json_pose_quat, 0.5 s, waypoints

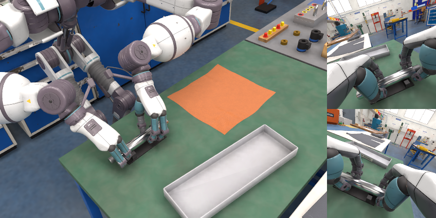R 721 -354 38, 6 24 -97, 100 -8 4, 24, tips 22 34 153, 30 81 154, 6 77 154. L 730 -238 36, 2 -27 -96, -100 8 -4, 24, tips 21 -34 153, 29 -80 154, 5 -77 155. Camera 1264 -673 744, -54 52 -66, 74 67 -7
{"right": {"position": [0.721, -0.354, 0.038], "rotation": [0.068, -0.727, -0.675, -0.105], "gripper": 0.024, "thumb": [0.022, 0.034, 0.153], "index": [0.030, 0.081, 0.154], "middle": [0.006, 0.077, 0.154]}, "left": {"position": [0.730, -0.238, 0.036], "rotation": [0.084, 0.670, -0.730, 0.107], "gripper": 0.024, "thumb": [0.021, -0.034, 0.153], "index": [0.029, -0.080, 0.154], "middle": [0.005, -0.077, 0.155]}}

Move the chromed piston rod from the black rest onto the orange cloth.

{"right": {"position": [0.723, -0.308, 0.087], "rotation": [0.067, -0.726, -0.676, -0.105], "gripper": 0.009, "thumb": [0.024, 0.059, 0.145], "index": [0.030, 0.064, 0.148], "middle": [0.007, 0.067, 0.150]}, "left": {"position": [0.732, -0.191, 0.090], "rotation": [0.084, 0.670, -0.730, 0.109], "gripper": 0.009, "thumb": [0.024, -0.060, 0.145], "index": [0.029, -0.063, 0.149], "middle": [0.006, -0.068, 0.151]}}
